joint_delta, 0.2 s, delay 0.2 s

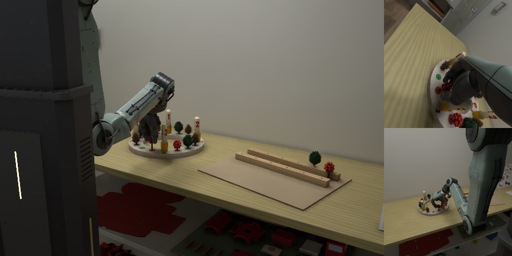R joints 18 -1 116 31 -89 -61, 520 -28 76, 13 -9 -99, 69 73 3, 25, tips 20 34 149, 31 78 150, 8 79 150, -13 51 67. Torso joints 647. Base. Camera -813 -559 506, 93 26 -26, 27 -96 1

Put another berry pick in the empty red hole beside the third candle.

R500496491500512493485t501510498i499494499m500496499r500499501 B500500500
